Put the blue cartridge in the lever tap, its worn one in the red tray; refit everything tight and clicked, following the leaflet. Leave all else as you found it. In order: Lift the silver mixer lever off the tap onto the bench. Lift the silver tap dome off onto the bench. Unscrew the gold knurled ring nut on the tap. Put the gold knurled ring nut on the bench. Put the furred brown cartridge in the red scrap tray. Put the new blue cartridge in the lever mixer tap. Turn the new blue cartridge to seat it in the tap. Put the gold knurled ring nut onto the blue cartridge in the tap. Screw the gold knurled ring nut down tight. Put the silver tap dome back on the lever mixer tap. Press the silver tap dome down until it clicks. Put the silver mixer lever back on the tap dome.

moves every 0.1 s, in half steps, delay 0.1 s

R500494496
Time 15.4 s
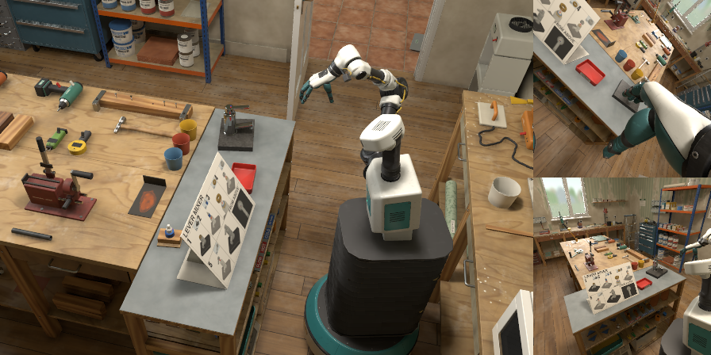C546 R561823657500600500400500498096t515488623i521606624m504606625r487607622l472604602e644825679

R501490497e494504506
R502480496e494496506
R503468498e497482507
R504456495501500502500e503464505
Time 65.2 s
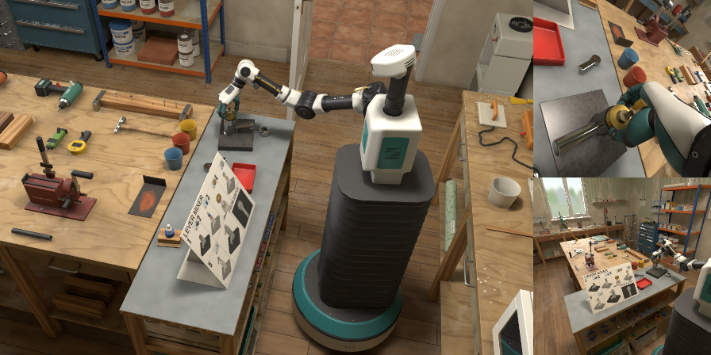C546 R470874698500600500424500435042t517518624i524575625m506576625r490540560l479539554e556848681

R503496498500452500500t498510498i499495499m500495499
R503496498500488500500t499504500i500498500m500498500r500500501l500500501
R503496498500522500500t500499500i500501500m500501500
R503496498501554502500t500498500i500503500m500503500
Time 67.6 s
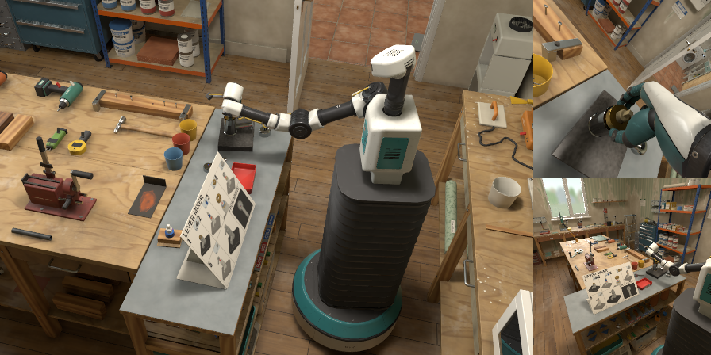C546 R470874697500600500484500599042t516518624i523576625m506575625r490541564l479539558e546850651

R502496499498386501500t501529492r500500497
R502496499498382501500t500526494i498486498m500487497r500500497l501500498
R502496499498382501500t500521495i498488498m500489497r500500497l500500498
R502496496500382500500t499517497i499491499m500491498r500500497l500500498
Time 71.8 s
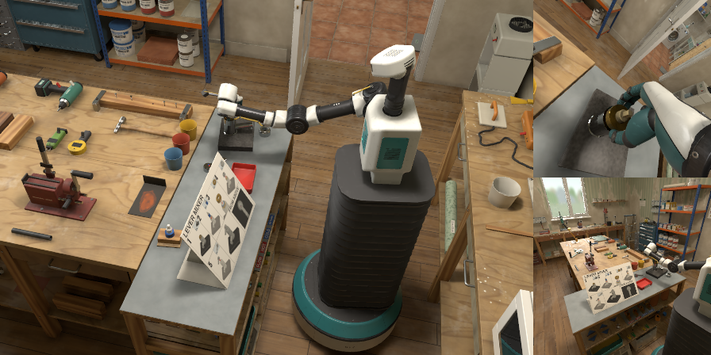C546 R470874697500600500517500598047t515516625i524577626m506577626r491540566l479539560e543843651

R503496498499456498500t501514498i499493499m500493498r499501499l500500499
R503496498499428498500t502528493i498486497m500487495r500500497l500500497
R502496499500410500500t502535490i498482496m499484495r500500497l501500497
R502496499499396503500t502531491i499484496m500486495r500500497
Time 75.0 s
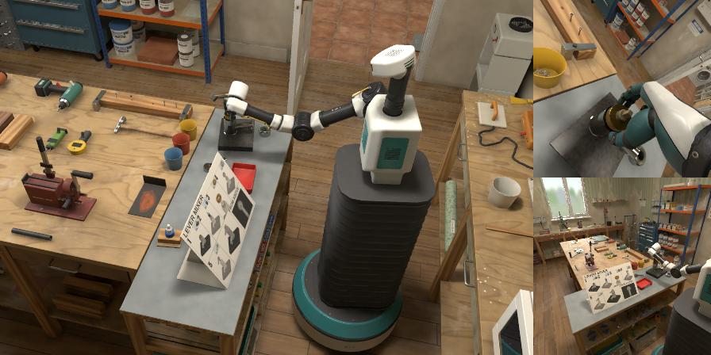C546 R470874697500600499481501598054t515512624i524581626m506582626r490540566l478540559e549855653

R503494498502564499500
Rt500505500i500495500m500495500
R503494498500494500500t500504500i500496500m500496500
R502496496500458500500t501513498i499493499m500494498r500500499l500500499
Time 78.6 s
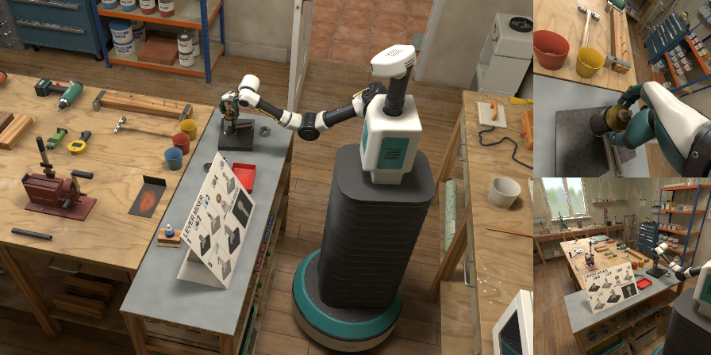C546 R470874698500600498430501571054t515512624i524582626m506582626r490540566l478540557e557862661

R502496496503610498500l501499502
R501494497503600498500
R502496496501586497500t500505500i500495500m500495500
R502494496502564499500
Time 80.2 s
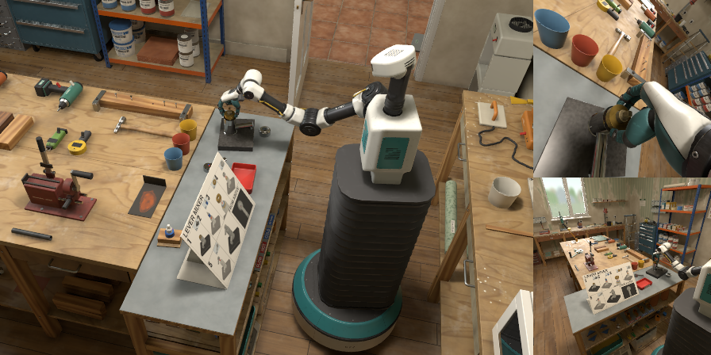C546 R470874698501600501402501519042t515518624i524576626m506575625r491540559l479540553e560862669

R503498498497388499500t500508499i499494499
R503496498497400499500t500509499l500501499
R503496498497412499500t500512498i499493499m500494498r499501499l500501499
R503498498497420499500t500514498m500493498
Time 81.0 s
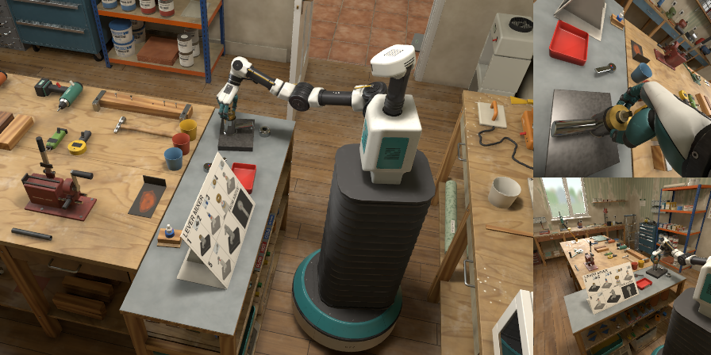C546 R470874698500600499443500418043t514517624i524575625m506575625r490542556l478542551e549836680

R504496500502552499500t500497500i500503500m500503500r500499500
R505496497500572500500t501495500i500505500m500505500
R503496498500582500500i500505500m500505500r500499504l500499501
R502498496500594500500t501498500m500503500l501498505
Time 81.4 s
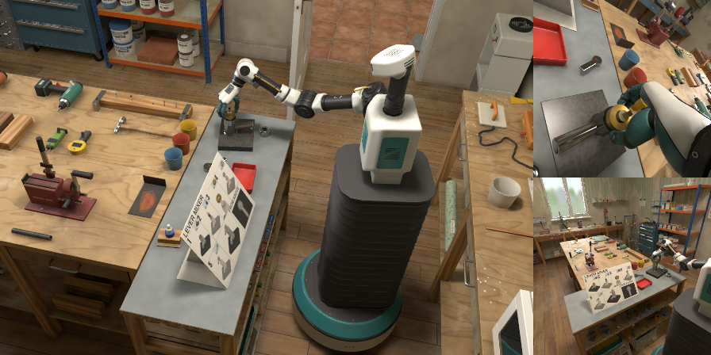C546 R470873698501600500417500444052t514513625i524580626m506580626r491541557l478542551e555847681

R501496497501606502500i499501500r500500507l500498504
R501498494501614502500l501498504
R502496496502618499500r500500504l501498503
R502496496502618499500
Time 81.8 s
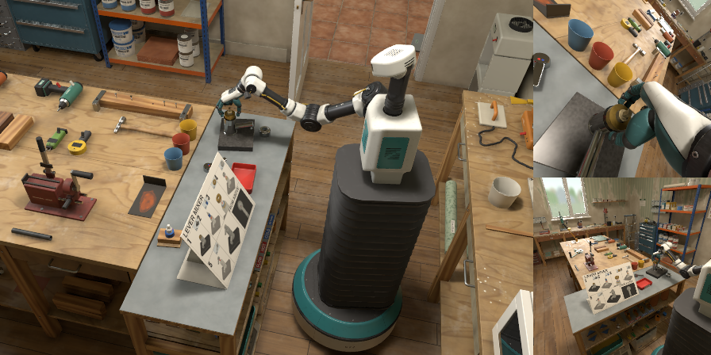C546 R470874698500600499401500515055t515512625i523582626m506582626r491540564l479539556e561860674

R501496497502620499500r499500502l500500502
R501496497502620499500
R501496497503618498500
R502496496503610498500l500501501
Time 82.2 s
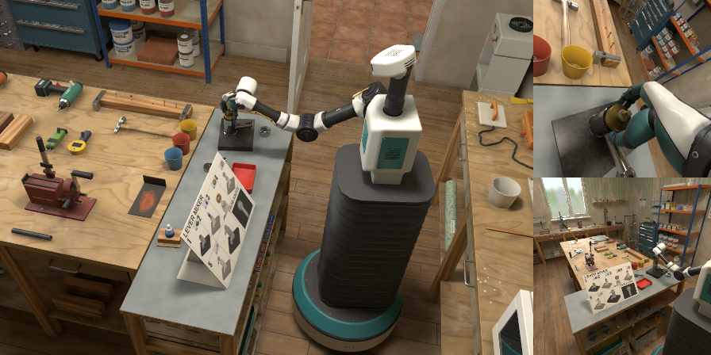C546 R470874698499600499445501583055t515512625i523582626m506582626r490540566l479538559e555860658

R502496496502602499500
R502494496502588499500t500505500i500495500m500495500
R502494496501566497500
R503494498501534497500t500505500i500495500m500494500
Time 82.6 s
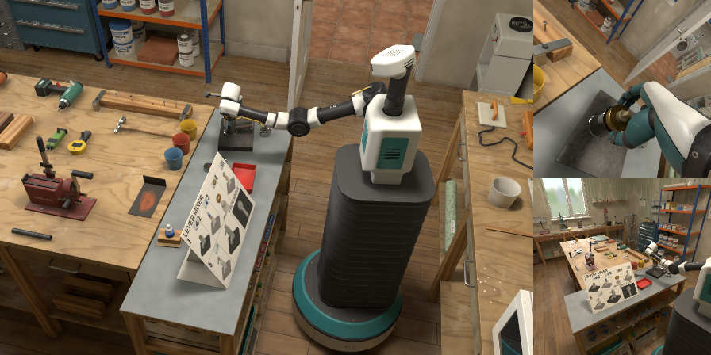C546 R470874697500600500509500600050t515514625i523579626m506579626r490540566l479539559e544847651

R503496498500498500500t500504500i500496500m500496500
R503496498500462500500t501512498i500494499m500494498r500500499l500500499
R503496498500430500500t502526494i499488498m500488496r500500497l500500497
R503496498500410500500t502534490i499483496m500484494l501500497
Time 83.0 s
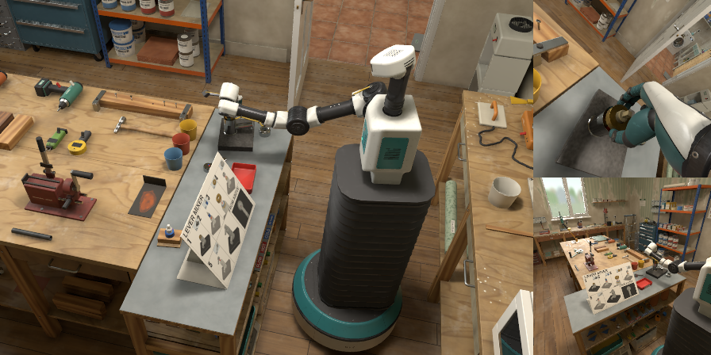C546 R470874697500600500501500600043t516517624i523576626m506576625r490540566l479539559e543845651

R502496499498396501500t501529492i499485497m500486496r500500497
R502496499498388501500t501527493r500500497l501501498
R502496499501382502500t501523495i499487498m500488497l501500498
R501496497501382502500t501519496i499489498m500490498r500500497l500500498
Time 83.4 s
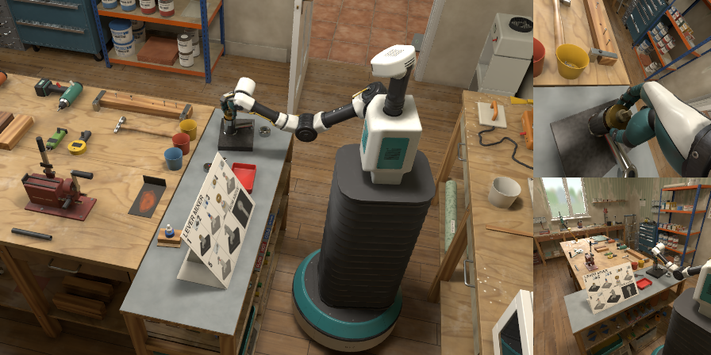C546 R470874698501600499433501575042t515518624i524576625m506575625r490540562l479540555e554859657

R502496496498382501500t500515497i499491498m500492498l500500498
R502496496497380499500t500511498i499493499m500494499r500501497l500500498
R502496496498382501500t500510499i499494500r500501497l500501498
R502496496498384501500t500511498i499493499
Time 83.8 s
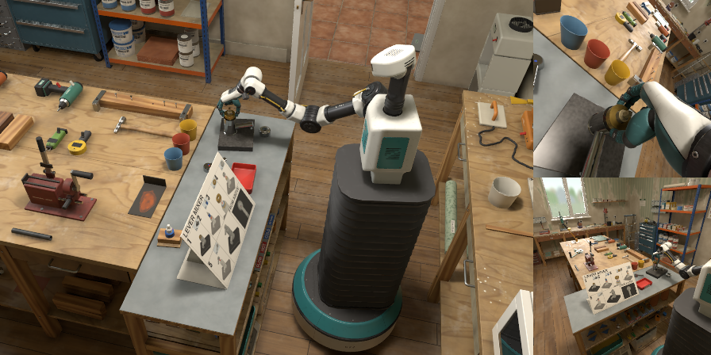C546 R470873698501600501400501501043t515517624i524576625m506576625r490540559l479540553e561861672

R503496498497398499500t501514498i499492499m500493498r500501498l500501499
R503496498497410499500l500501499
R503496498497420499500t501515497m500492498r500501499
R505496497498432501500t501516497i499492498r500502499
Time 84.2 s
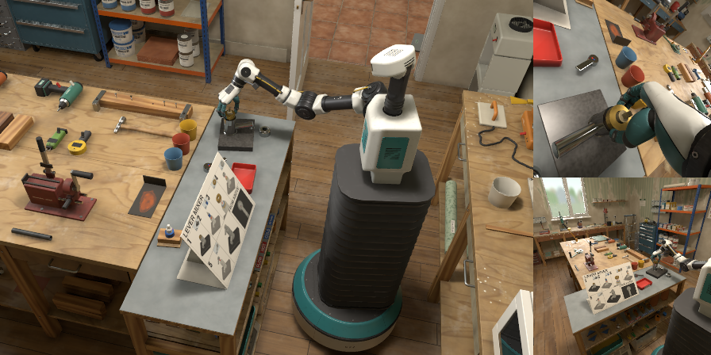C546 R470873698500600500422500437043t515517624i524575626m506575625r490542556l478541551e556848680

R505496497500448500500
R505496497500468500500t501517497i499491498
Rt501519497i499490499m500491498
Rt501520496i499489498
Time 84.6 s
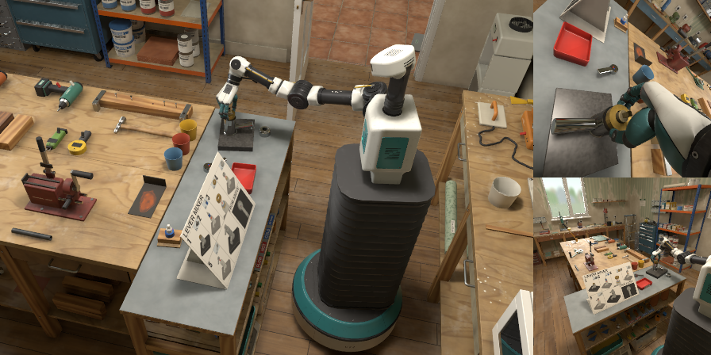C546 R469874698500600499446500416043t515517624i523575625m506575625r490543556l478542551e548833679

hold
Rt501518496i499490498
R505496497500506500500t500511498i500494499m500494498
R505496497500520500500t500502500i500499500m500499500
R503496498502540499500t500499500i500502500m500502500
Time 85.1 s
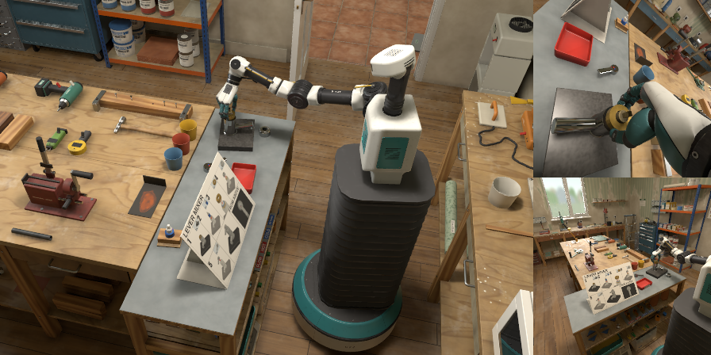C546 R470874698500600499445500416043t515517624i523575625m506575625r490543556l478542551e548833679

R503496498502562499500t501497500i499504500m500504500
R503496498501576502500t501495500i500505500m500505500r500499501l500499501
R503496498501586502500i500504500r500499502
R502496496500598500500t500498500i500502500r500498506l501498505
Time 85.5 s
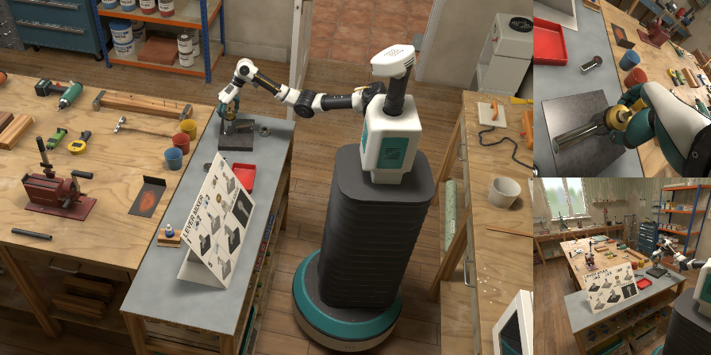C546 R470873698501600500418501443051t515514624i523580625m506580625r490543556l478541551e556848681

R501498494500608500500r500499504l501499504
R501498494500616500500r500499507
R501496497500620500500l500500502
R501496497502620499500r500499503
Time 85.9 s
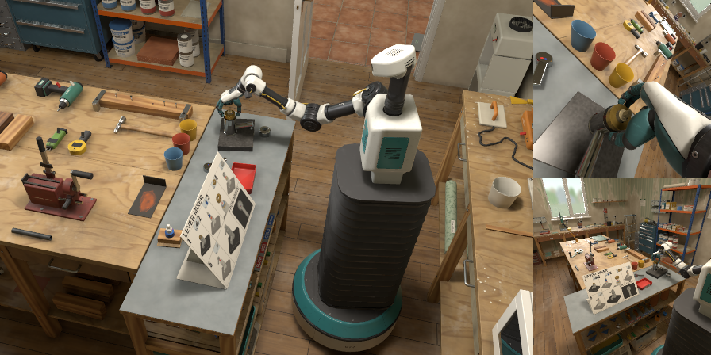C546 R470874698500600499401500513055t515512624i523581625m506582626r490541562l479540556e561861672

R501498497502620499500r500500501l500500502
R502496496503618498500l500500502
R502496496503616498500
R500496496503606498500
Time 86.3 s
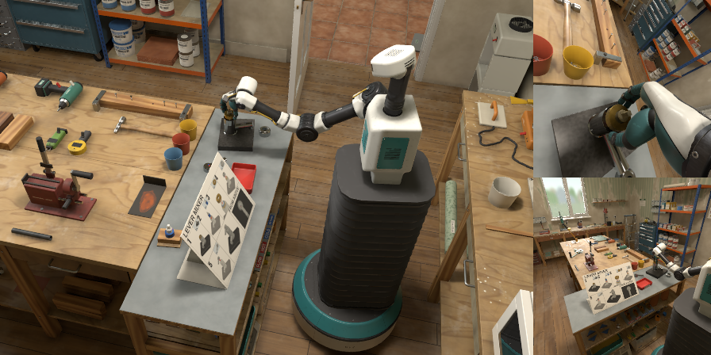C546 R470874698500600499443501582055t515512624i523581625m506582626r490540566l478539558e554860657

R501496497502598499500t500504500i500497500m500496500l501500501
R502494496501578497500t500505500i500495500m500495500
R505494497501558497500t500505500m500495500
R503494498500520500500t500504500i500495500m500495500
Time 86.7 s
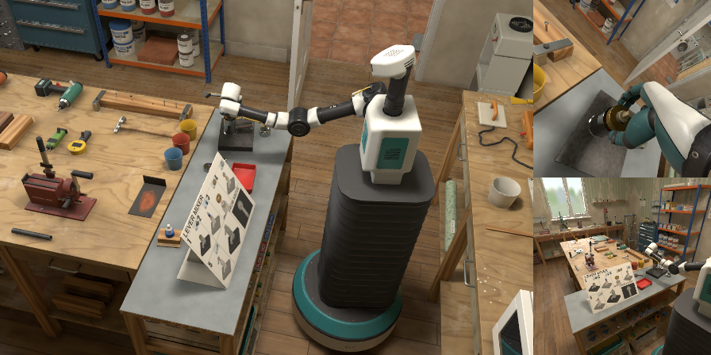C546 R470874697500600500508500600049t515515624i523579625m506578626r490540566l479539559e543845651

R503494498500482500500t500502500i500499500m500498500
R503496498500446500500t502517497i500492498m500492497r500500499l500500499
R503496498500422500500t503531492i499485497m499486495r500500497l500500497
R502496499500404500500t503533491i499483497m499484495
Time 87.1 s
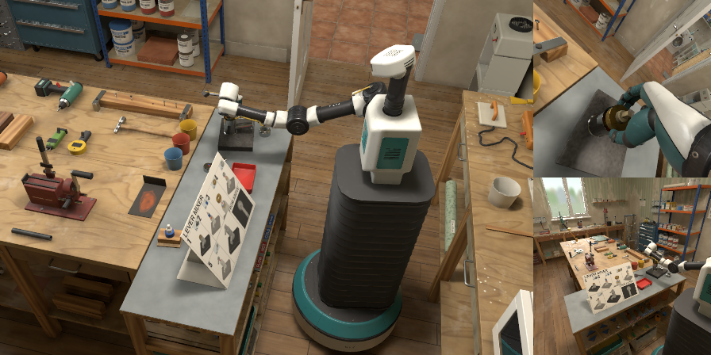C546 R470873697500600500502500600044t515517624i523576625m506575625r490540565l479539559e544847651

R502496499500394500500t502531491r500500497l501500497
R502496499498386501500t501528493i498485497m500487496r500500497
R502496499498382501500t500524495i498488498m501489497l500500498
R502496496498380501500t500519496i499491498m501491498r500500497l500500498
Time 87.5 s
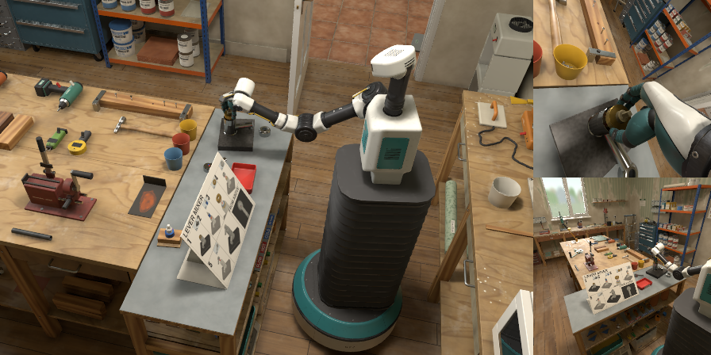C546 R470873698501600500435501576041t516518624i524575625m505574625r491540561l479539555e554860658

R502498496498380501500t499514498i499493499m501494499l500500498
R502498496498380501500t499510498i499494499m500495499r499501497l500501498
R503496498498382501500t499509499i499495500l500501498
R503498498498390501500t500510499
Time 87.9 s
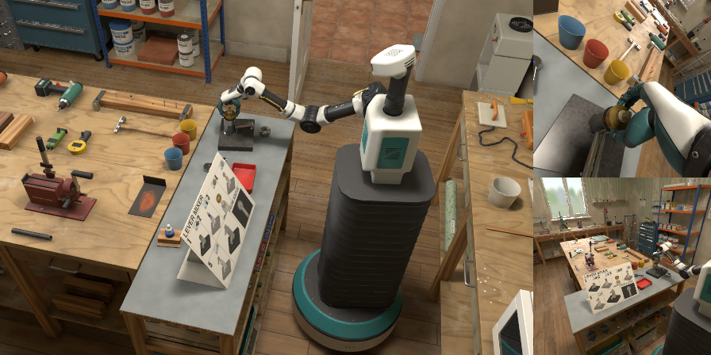C546 R470873698501600500400501503043t515517624i523576625m506575625r490540558l479540553e561860674

R503498498498402501500t500514498i500493499m500493498r500501499l500501499
R503498498497414499500t500515497i500492498
R503498498499424498500r500501499
R503496498500438500500i499493499r500501499
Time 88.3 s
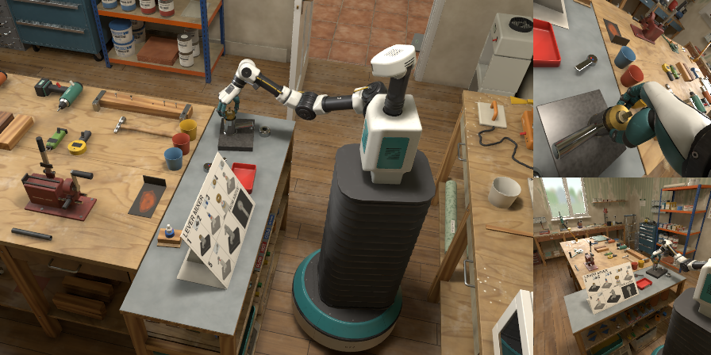C546 R470873698500600500422500438043t515517624i524575625m506575625r490542557l478541551e555847681

R503496498500460500500t500510499i499495500m500496499
R503496498500496500500t500502500i500499500m500499500r500500501
R505496497500530500500t500498500i500501500m500501500r500499501
R506496498500558500500t500497500i500504500m500504500
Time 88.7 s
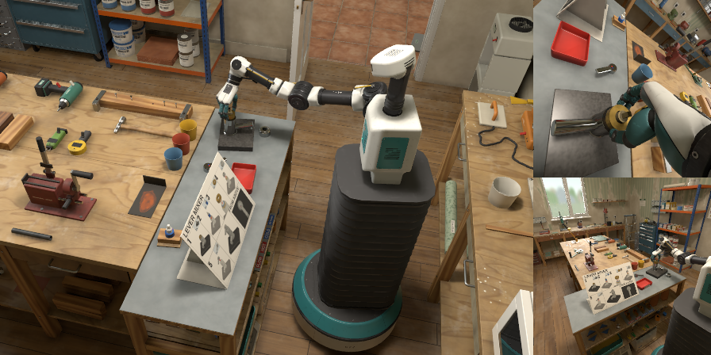C546 R469873698500600500442500419044t515517624i524576626m506575625r490542556l478541551e549835680

R503496498500574500500t500496500i500505500m500505500
R503496498500588500500
R502496496501598502500t500498500i500501500m500502500l500500501
R502498496500610500500r500498503l500500503
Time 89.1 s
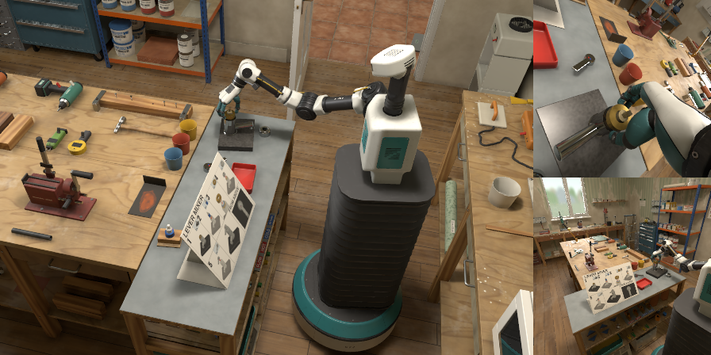C546 R470873698501600500411500455053t515513624i524581625m506580625r490541557l478541551e558852680

R501496494500616500500r500499506l500499503
R500496496502618499500l501498505
R501496497502618499500i500501500r500500503l500499503
R501498497502620499500r500500502l500500503
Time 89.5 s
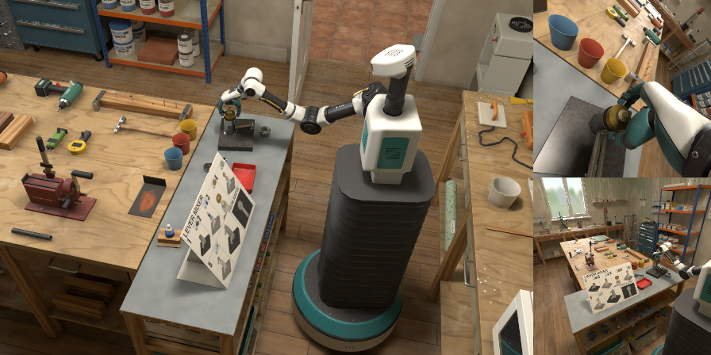C546 R470873698500600499405500531054t515512624i524581625m506581625r490540562l478540555e560862669

R502496496503620498500r500500502l500500502
R502496496503618498500r500500502
R501494497503608498500r500500502
R501496497502600499500t500503500i500497500m500497500l501499501
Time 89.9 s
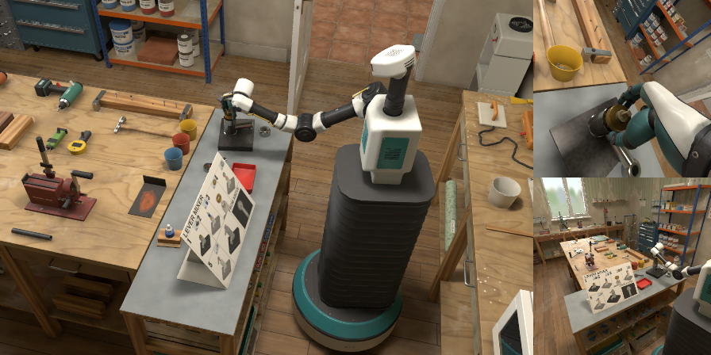C546 R470873698499600499459501591054t515512624i524581625m506581625r490540565l478540558e551857654

R502494496502580499500t500505500i500495500m500495500
R505494497502560499500t500505500i500495500m500495500
R503494498501524497500t500504500i500495500m500496500
R503496498499486498500t500502500i499499500m500499500
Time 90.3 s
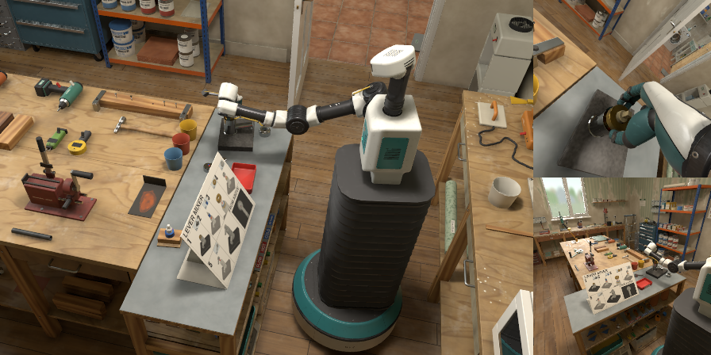C546 R470873697500600500516500599046t515516624i524577625m506577626r490540566l479539559e542842651

R503496498498450501500t502517497i499493499m500492498r500501498l500501499
R503496498498424501500t503530492i498486497m500486495r500500497l500500497
R502496499500406500500t502533490i499483496m500484494r500500497
R502496499500392500500t501530492m500484495r500500497l501500497
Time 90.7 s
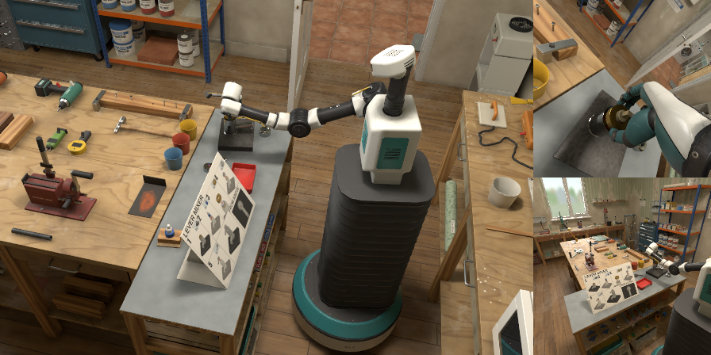C546 R470873697500600499489501599042t516518624i524576625m506576625r490540564l479539558e546850652

R502496499501386502500t501526493i499486497m500486496r500500497
R502496499499380503500t501523495i498488498m500488497r500500497l501501498
R502496499498382501500t500518496i498491499m500491498r500500497l500500498
R503496498500380500500t500514497i499493499m501493498l500500498
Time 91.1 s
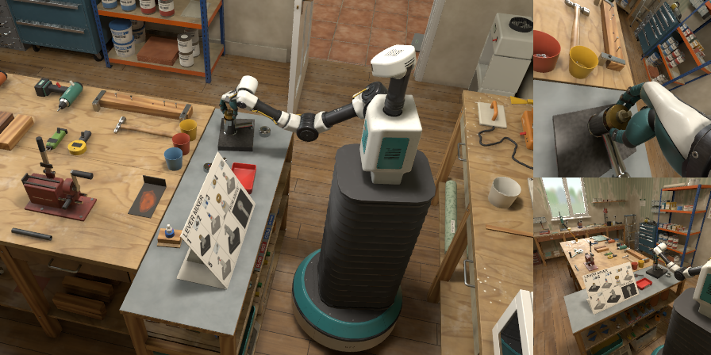C546 R470873697500600500422500563042t515518624i524575625m506575625r490540561l479540555e557861661

R503496498500382500500t499511498i499494499m501494499r500501497l500500498
R503496498498384501500l500501498
R503496498497388499500t500513498i499492499m500492498
R503496498497400499500t500516498i499491499m500491498r499501499l500501499
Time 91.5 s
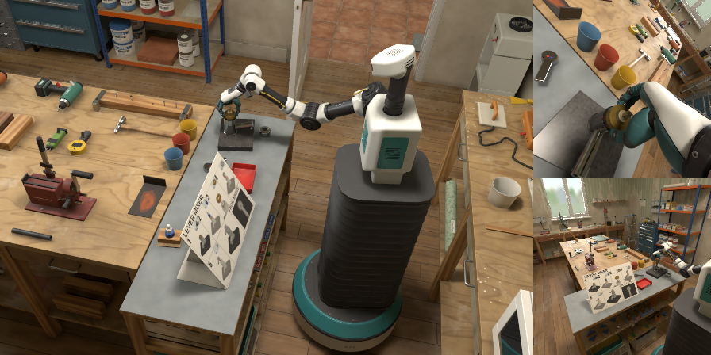C546 R470873697501600501401501486043t515518624i524575625m506576625r491541557l479540552e560858676

R503496498497412499500t500517497l500501499
R503496498497422499500m500491498r499501499
R503496498498436501500r500502499
R503496498500454500500t501515497m500492498
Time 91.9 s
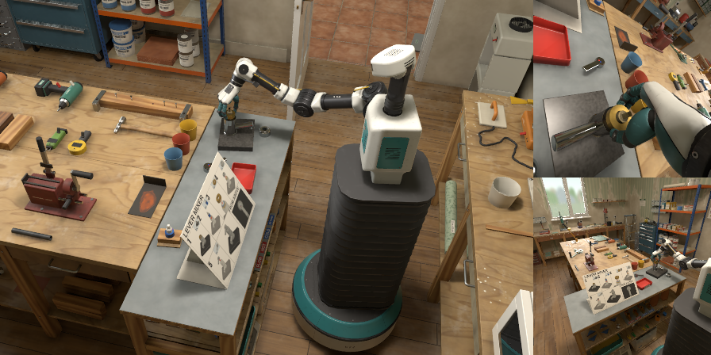C546 R470873698501600500429500429042t515518624i524575626m506575625r490542556l478541551e552843680

R503496498500476500500i499492498
R505496497500490500500t500514498i499493499
hold
Rt500516497i499492499
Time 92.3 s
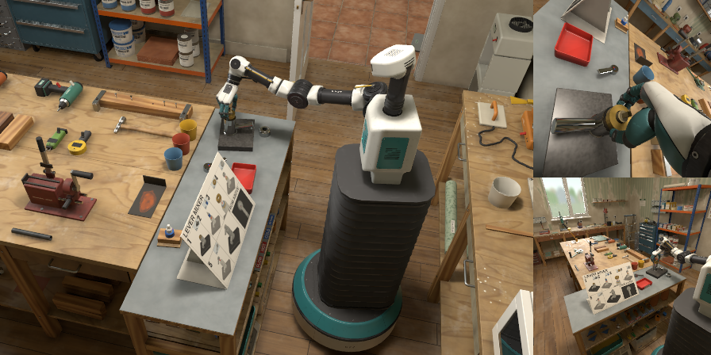C546 R470873698500600500446500416043t515518624i524575625m506575625r490543556l478541551e547832679

Rt500515497
R503496498500510500500t500507499i499496499m500496499
R503496498500526500500t500499500i500501500m500501500
R503496498500548500500t500498500i500503500m500502500
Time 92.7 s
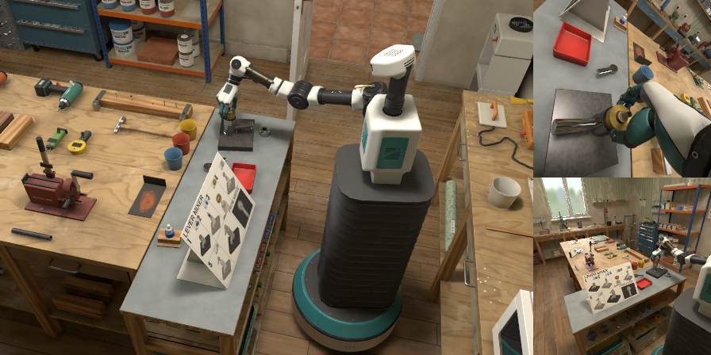C546 R470873698500600500443500418043t514517624i524575625m506576625r490543556l478541551e548834679

R503496498500568500500t501496500i500504500m500504500
R503496498500578500500t501495500i500505500m500505500r500498502l500499501
R502496496500590500500t500497500m500503500r500499504l500499503
R501498494500602500500t500499500i499501500r500497504l501498506
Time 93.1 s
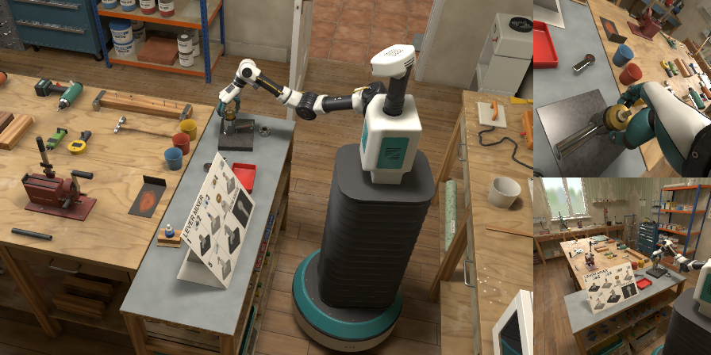C546 R470873698500600500411500454053t515512624i524581625m506581625r490542557l478541551e557850681

R501498494502610499500r500499506
R502498496502616499500r500500504
R501496497502620499500r500500504l500500502
R501498497502622499500l500500502
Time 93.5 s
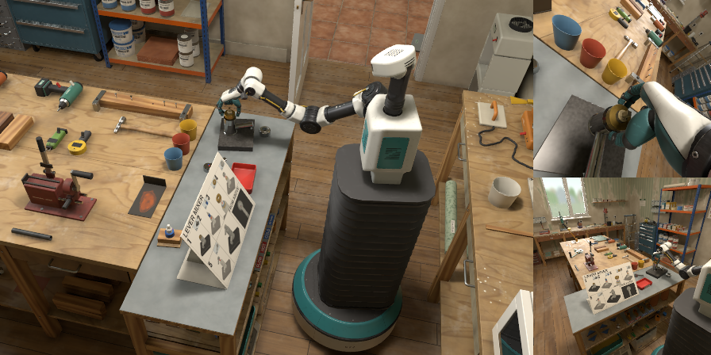C546 R470873698500600499404500529054t515512624i523581625m506581625r490541563l479539557e560861671

R501496497502618499500r500500502
R502496496502618499500l500500502
R502496496503614498500r500500501l500500501
R501496494503604498500
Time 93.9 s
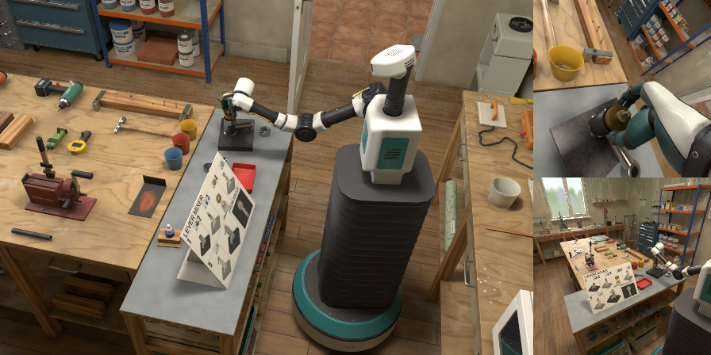C546 R470873698499600499457501590054t515512624i523581625m506581625r490541566l479539559e553859656

R502496496502594496500t500505500i500495500m500495500
R502494496501574497500
R503494498502546499500t500505500i500495500m500495500
R503494498500508500500t500499500i500499500m500499500
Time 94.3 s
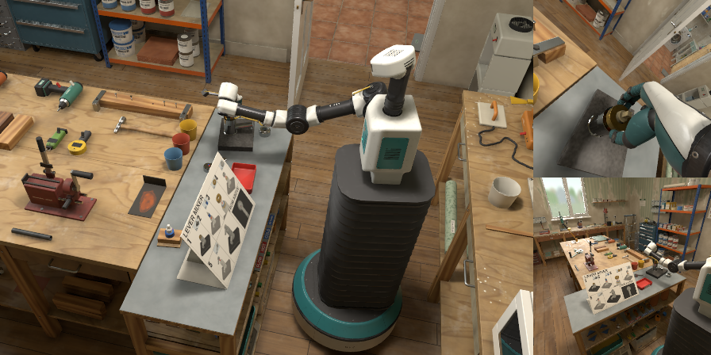C546 R470873697500600500515500599046t515516624i523577625m506577625r490540566l479539560e543844651

R503496498500472500500t501515498i500493499m500493498r500500499l500500499
R503496498500438500500t503529493i499486497m500486496r500500497l501500497
R503496498500416500500t503537489i498482496m500483494
R503496498500400500500t502533490i498484496m500484495r500500497l501501497
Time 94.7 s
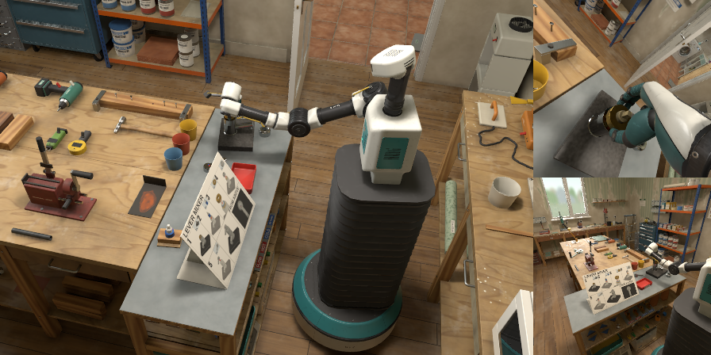C546 R470873697500600500490500600042t516518624i524575625m506575625r490540564l479539558e545848651

R502496499500390500500t501530491r500500497
R502496499498382501500t500526493i499486497m499486496r500500497l500500498
R502496499498380501500t500522495i499488498m499489497r500500497l500500498
R502496499498380501500t500518497i499491499m500491498r500500497l500500498
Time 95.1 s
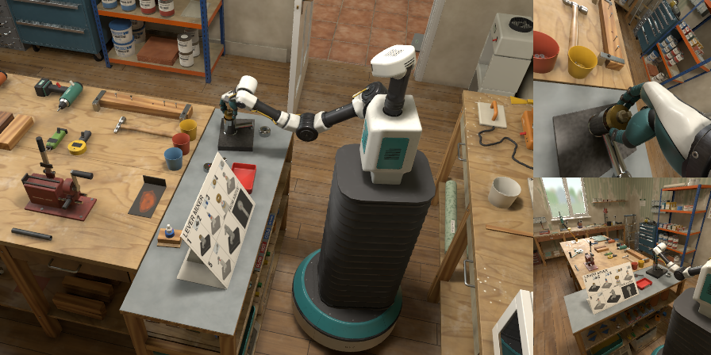C546 R470873697501600500423501564042t516518624i524575625m506575625r490540560l479540555e555860659

R503496498498380501500t499515497i499492499m500492498l500501498
R503498498498380501500t499512498i499493499m500494499r500501498l500501498
R503498498498386501500t499511498i500494499
R502496499498394501500t499513498i500493499m500493499r499501499l500501499
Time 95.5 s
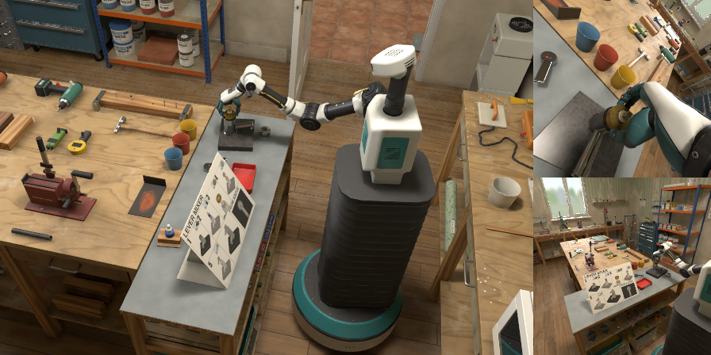C546 R470873697501600501401501487043t516517624i523575625m506575625r491541558l479541552e561859675

R502496499497406499500t499517497i499491499m500491498r499501499
R502496499497416499500t499519497i499490499
R503496498497428499500r500501499
R503498498498442501500t499518497r500501499
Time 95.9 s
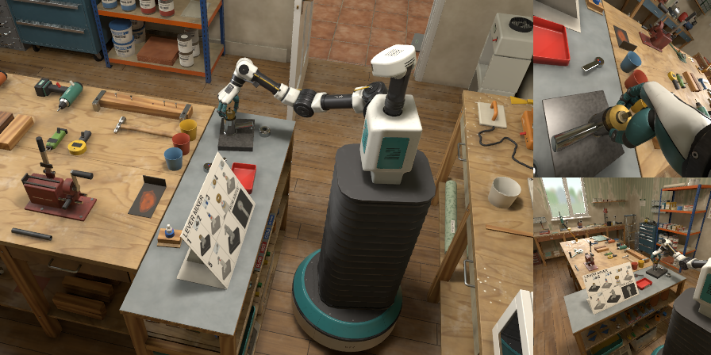C546 R470873698500600500429500430043t516517624i524575626m506575625r490542557l478542551e554845680

Rt499509499i499495499m500496499
R503496498500506500500t500500499i499500500m500499500r500499500
R503496498501542497500t500498500i500502500m500502500
R503498498499566498500t500496500i500504500m500504500
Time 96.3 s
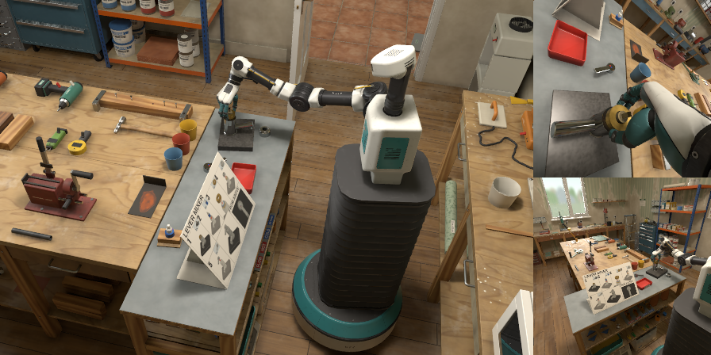C546 R470873697500600500438500421045t516516624i524576626m506576626r490542556l478542551e549837680

R503498498500578500500t500495500i500506500m500505500r500499502l500499501
R505496497500588500500t500497500i500504500r500499504l500499503
R502496496500602500500l500499503
R501496494500612500500t500501500r500500506l501499506
